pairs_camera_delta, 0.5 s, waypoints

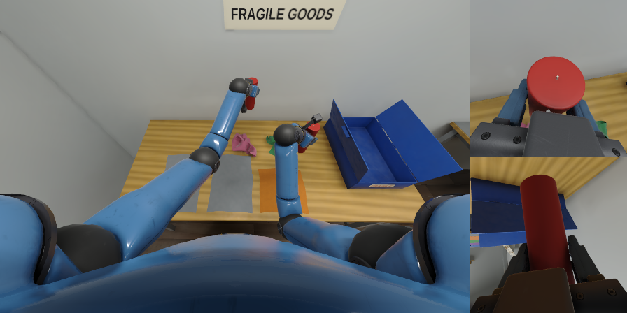R 315 -91 676, 67 -10 73, -57 -69 43, 57. L 84 -341 809, 31 -34 89, 93 32 -20, 57. Base. Head 0 58. Camera 866, 0 -53 -85

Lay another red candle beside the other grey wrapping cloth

R: position x=-1 y=+0 z=-1 rotation rx=+0.1 ry=+0.1 rz=+0.0 grip=-6 | L: position x=-1 y=+0 z=-1 rotation rx=+0.1 ry=+0.1 rz=+0.0 grip=-6 | base forward=+1 left=+125 turn_left=+0.2
